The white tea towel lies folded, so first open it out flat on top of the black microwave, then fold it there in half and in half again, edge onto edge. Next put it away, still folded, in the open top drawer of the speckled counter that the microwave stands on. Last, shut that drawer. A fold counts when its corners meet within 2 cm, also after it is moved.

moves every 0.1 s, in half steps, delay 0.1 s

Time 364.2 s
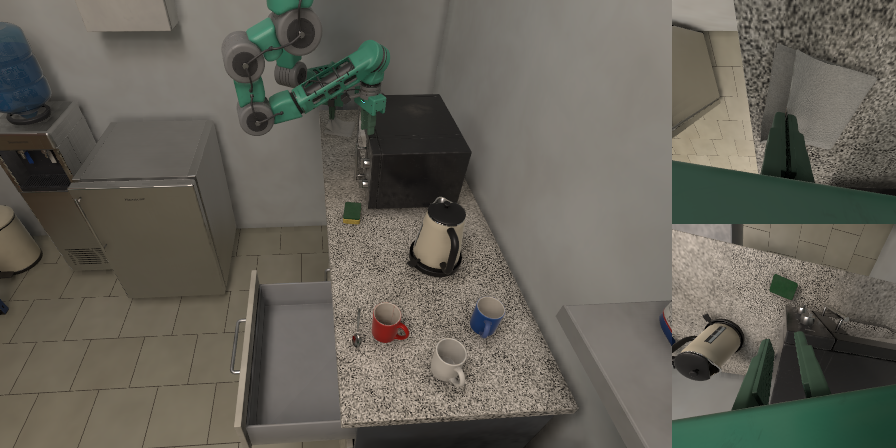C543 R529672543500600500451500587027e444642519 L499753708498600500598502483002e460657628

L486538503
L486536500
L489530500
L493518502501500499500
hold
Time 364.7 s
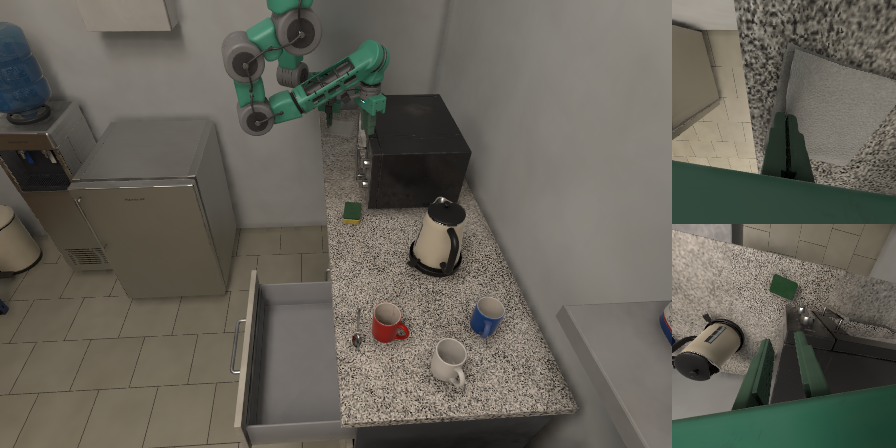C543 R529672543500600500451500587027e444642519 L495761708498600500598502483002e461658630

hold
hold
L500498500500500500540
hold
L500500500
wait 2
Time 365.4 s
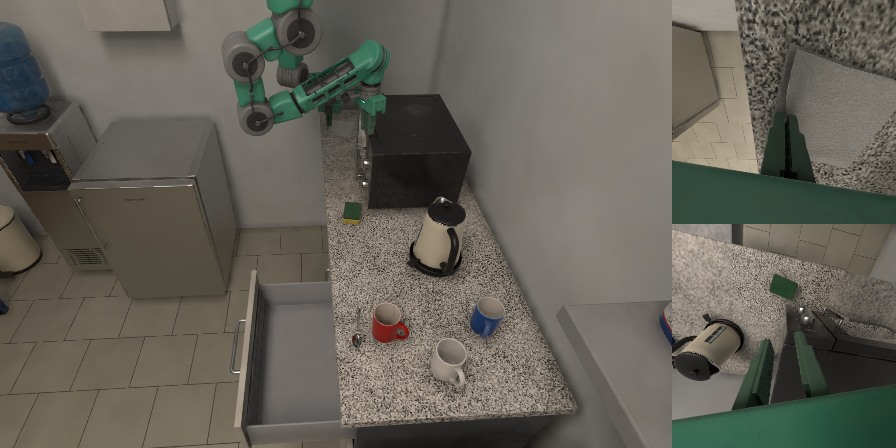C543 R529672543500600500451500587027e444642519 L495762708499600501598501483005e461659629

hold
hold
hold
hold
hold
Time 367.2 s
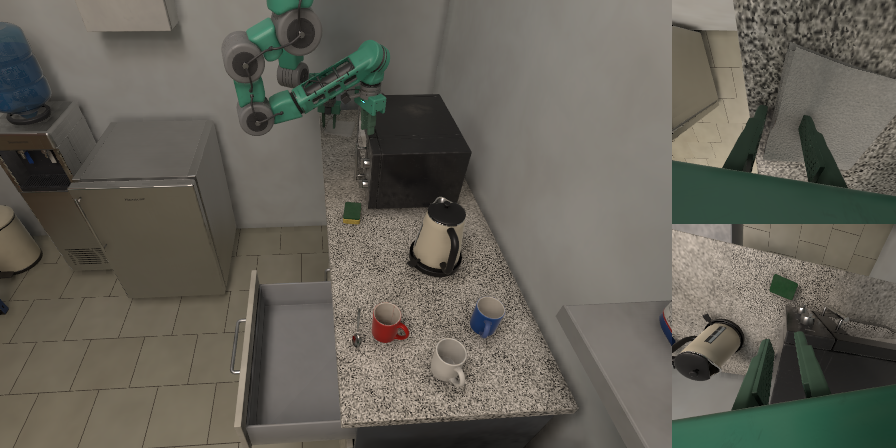C543 R529672543500600500451500587027e444642519 L495762708499600501598501483042e461659630

L500504500
hold
hold
hold
hold
L499504499
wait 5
L499504499499500501460
hold
hold
L499502499
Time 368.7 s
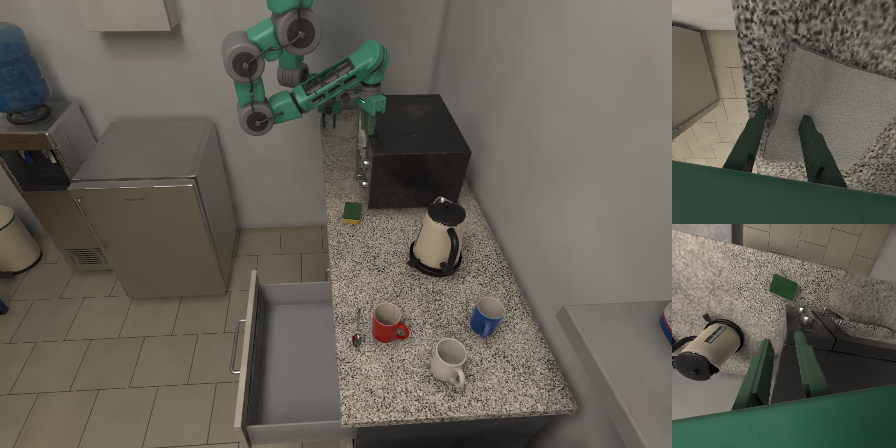C543 R529672543500600500451500587027e444642519 L495763709499600500598501483042e462659630

hold
hold
hold
hold
L500502500
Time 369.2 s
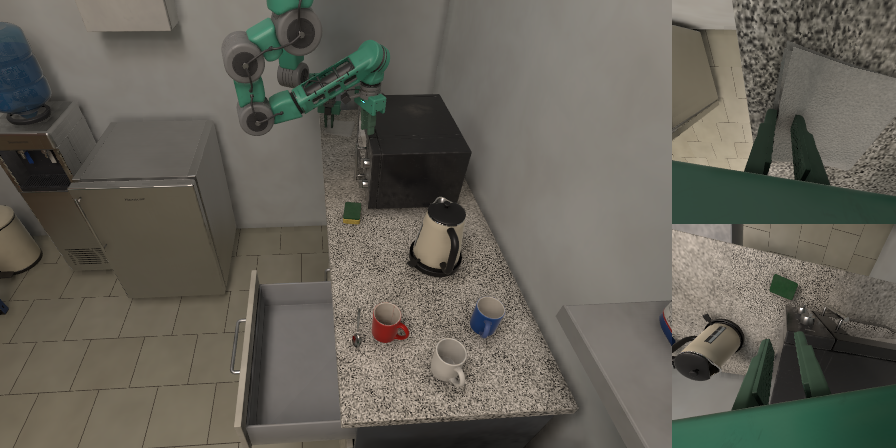C543 R529672543500600500451500587027e444642519 L495763708499600500598501483016e462659630

hold
hold
L500502500
L500504500
hold
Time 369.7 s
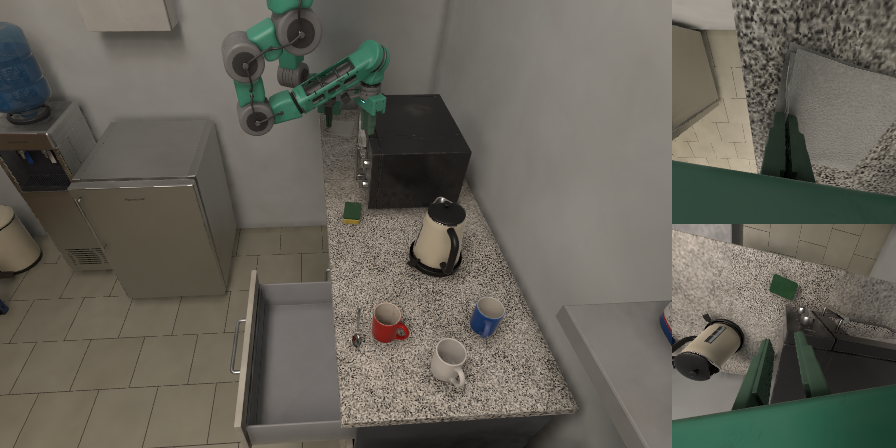C543 R529672543500600500451500587027e444642519 L495763708498600500598502483002e462659630

hold
hold
L500504500
hold
hold
L500504497
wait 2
L504490496
L510476496
L514460497
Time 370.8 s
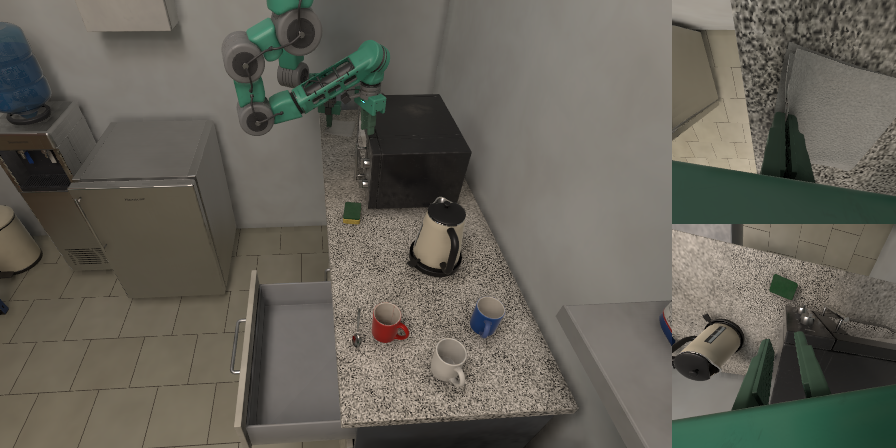C543 R529672543500600500451500587027e444642519 L496762708498600500598502483002e462659630

L516452498
L514456497
L513468498
L507484498
L503494500
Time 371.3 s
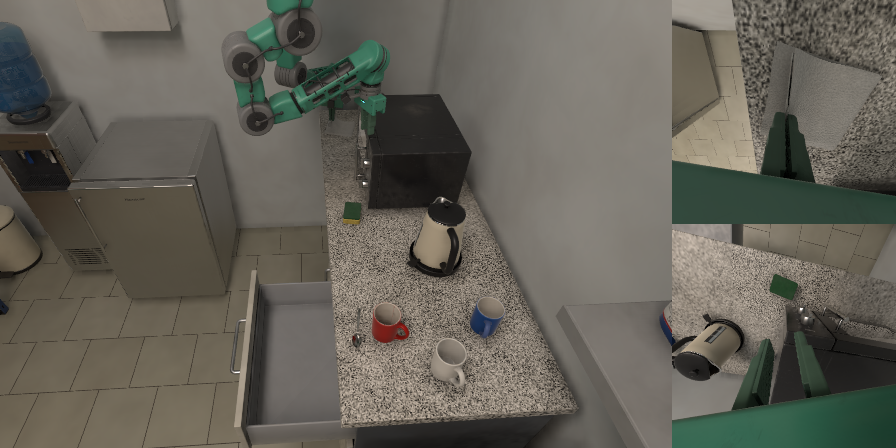C543 R529672543500600500451500587027e444642519 L499753708498600500598502483002e460657628

hold
hold
L514482497501496499500
L528462491501494499500
L548440485501492499500
L558428481499490499500
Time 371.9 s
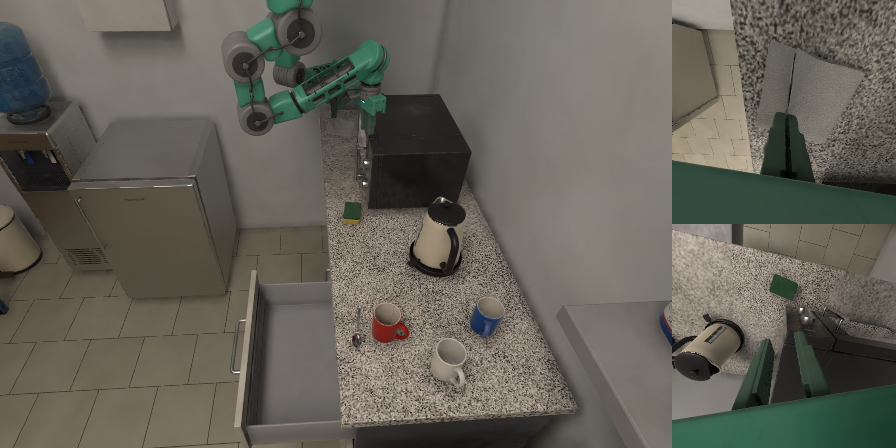C543 R529672543500600500451500587027e444642519 L503748707499600501599501485002e459657628

L568418479499488499500
L570414479499488499500
L573418479499488499500
L576420482
L582424482499514499500
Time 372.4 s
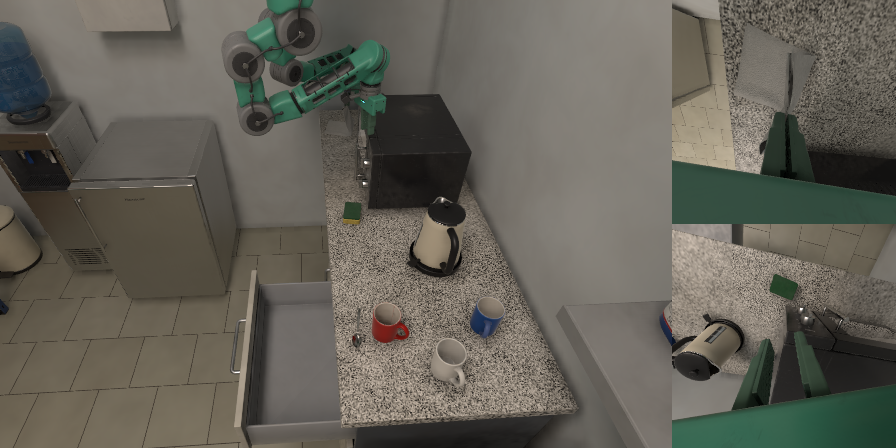C543 R529672543500600500451500587027e444642519 L519728701500600501600500495002e455655631

L587430485499538499500
L592436486499554499500
L595440489500558500500
L596440490500560500500
L596442490500560500500
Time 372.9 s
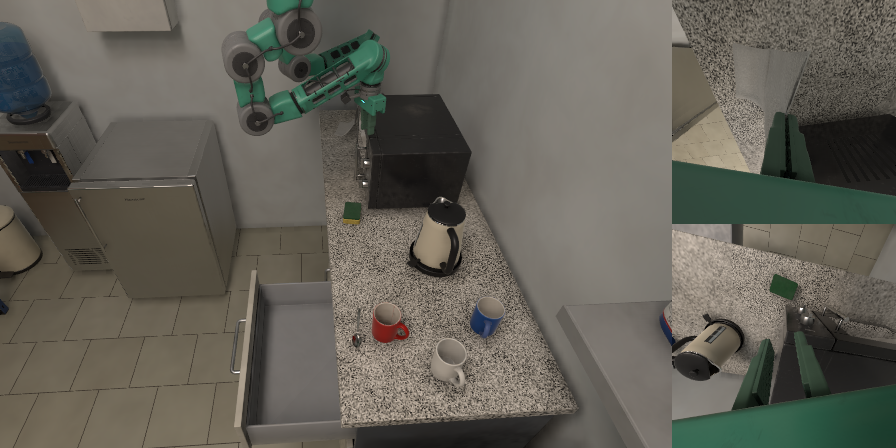C543 R529672543500600500451500587027e444642519 L540712698500600501592500461002e462655641

L596440490499560499500
L596442490499558499500
L596442490499558499500
L596442490500560500500
L597440492500560500500
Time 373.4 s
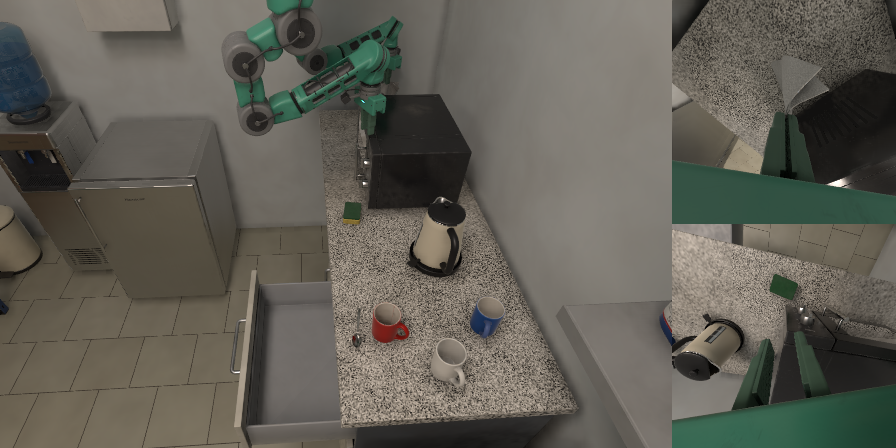C543 R529672543500600500451500587027e444642519 L564698695500600500562500422002e479652651

L596440490500558500500
L593442490500558500500
L588446490499554499500
L573456493500546497500
L555466495500534497500
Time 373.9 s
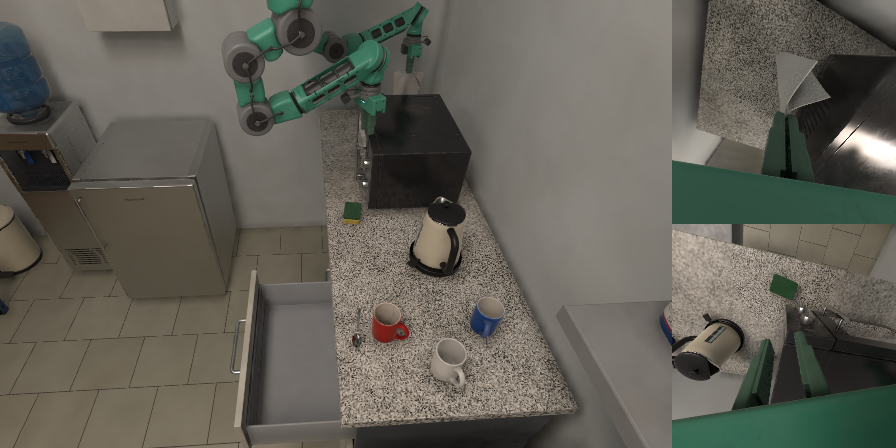C543 R529672543500600500451500587027e444642519 L586684692500600500519500402002e499642658

L530482495500520500500
hold
hold
hold
hold
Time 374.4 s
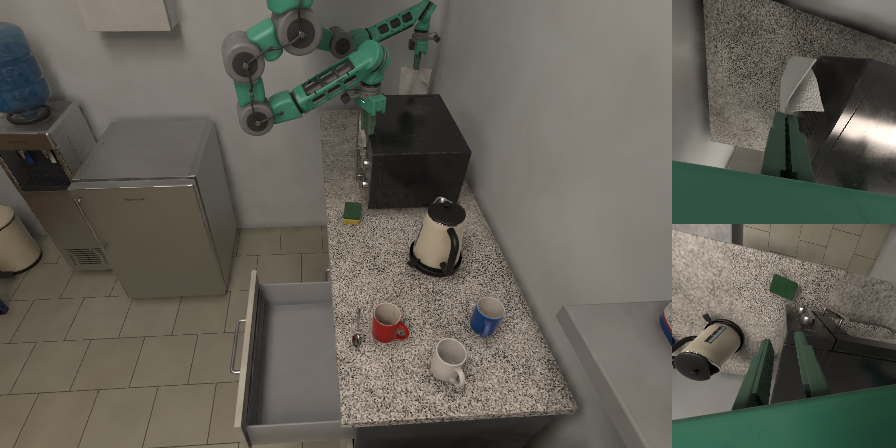C543 R529672543500600500451500587027e444642519 L592681691500600500507500400002e505638659

hold
hold
hold
hold
hold
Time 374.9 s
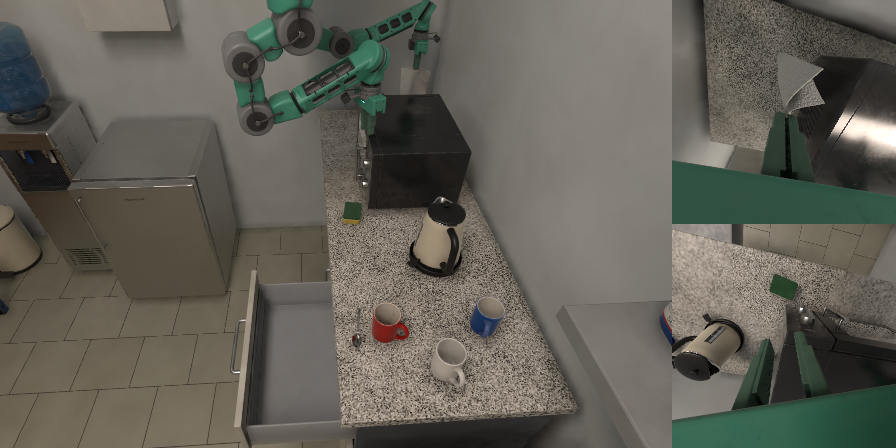C543 R529672543500600500451500587027e444642519 L592681692500600500507500400002e505638659

hold
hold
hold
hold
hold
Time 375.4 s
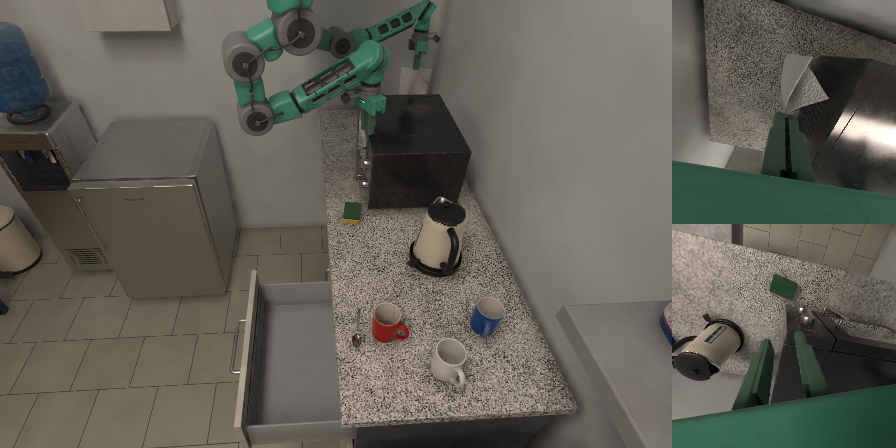C543 R529672543500600500451500587027e444642519 L592681692500600500507500400002e505638659

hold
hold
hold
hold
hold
